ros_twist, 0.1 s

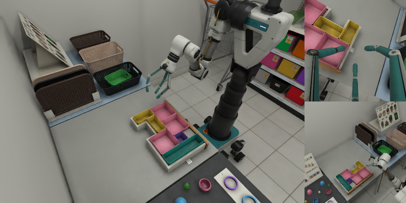R 518 -172 138, 56 2 -83, 0 -100 -3, 62, tips 0 -38 199, 32 19 199, -33 19 199. Base. Camera 938 467 829, -38 -60 -70, -84 54 0

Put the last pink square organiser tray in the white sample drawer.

twist: {linear: {x: 0.065, y: -0.169, z: 0.100}, angular: {x: 0.00, y: 0.00, z: 0.00}}
gripper: {position: 0.062}
thumb: {thumb_x: 0.000, thumb_y: 0.000, thumb_z: 0.000}
index: {index_x: 0.000, index_y: 0.000, index_z: 0.000}
middle: {middle_x: 0.000, middle_y: 0.000, middle_z: 0.000}
cmd_vel: {linear: {x: 0.000, y: 0.000}, angular: {z: 0.00}}
